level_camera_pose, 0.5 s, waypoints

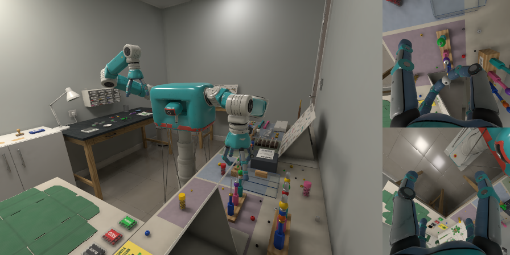R -301 98 1012, 0 100 0, 85 0 -53, 126, tips 0 -73 123, 72 0 123, 0 72 123, -72 0 123. L 147 321 565, -1 100 -1, 100 1 7, 12, tips 0 13 110, 82 0 119, 0 -12 111, -86 0 117. Base. Camera 496, -1 29 96, 100 5 0
R425525503500600500585500447126t500500500i500500500m500500500r500500500 L537580391499600499600501507012t500500500i500500500m500500500r500500500 B500500500

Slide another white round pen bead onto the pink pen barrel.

L537584391499600499600501507000t500498498m500505497
